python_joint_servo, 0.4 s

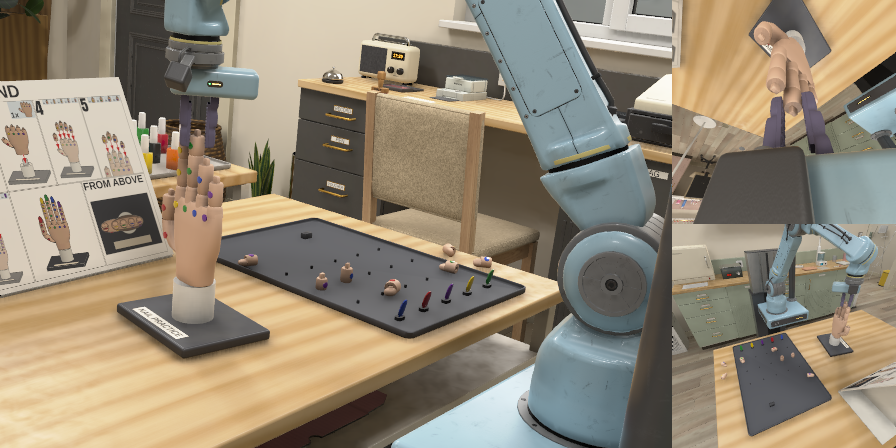R joints -13 27 6 87 -25 77 38, 569 152 251, 2 0 -100, -64 -76 -1, 18. Torso joints 502. Base. Camera -269 901 466, 60 -75 -27, -76 -64 10
arm.servo_j([-0.221, 0.469, 0.106, 1.518, -0.441, 1.351, 0.658])
arm.gripper.move(0.018)
torso.move(0.502)
base.move(0.000, 0.000, 0.000)

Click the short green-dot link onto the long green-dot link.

arm.servo_j([-0.222, 0.476, 0.106, 1.508, -0.442, 1.362, 0.654])
arm.gripper.move(0.033)
